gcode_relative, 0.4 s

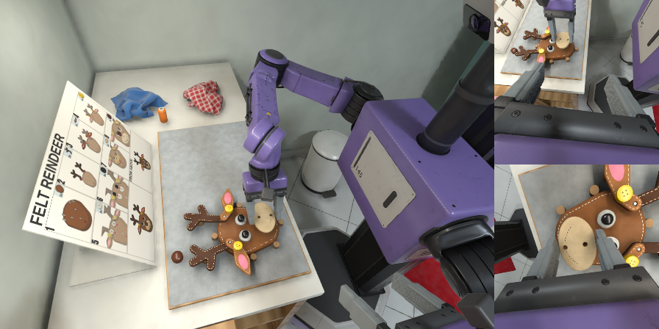R 408 14 78, -3 33 -95, 100 3 -2, 57. L 302 254 239, 17 -82 -55, -98 -9 -18, 94. Base. Camera 539 332 661, -15 -63 -76, -98 17 6

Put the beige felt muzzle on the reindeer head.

T1 G91 G1 X-1.8 Y2.4 Z-3.8 A0.3 B-0.2 C1.5 S47.7
